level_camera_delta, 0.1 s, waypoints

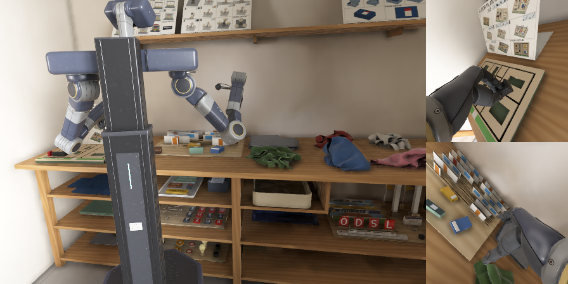R 101 254 1468, 0 100 0, -8 0 100, 96, tips 15 -12 123, 21 106 124, 4 106 125, -13 107 122, -28 104 102. L -629 337 1534, -5 99 12, 75 12 -65, 3, tips 14 -38 125, 24 -56 126, 6 -56 125, -10 -43 56, -22 -42 51. Base. Camera 477, -1 26 97, 100 3 0

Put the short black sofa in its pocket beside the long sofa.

R500500500500500500500 L468500496501490501497t503475490i497512495m499510496r500501500l501500500 B500500500
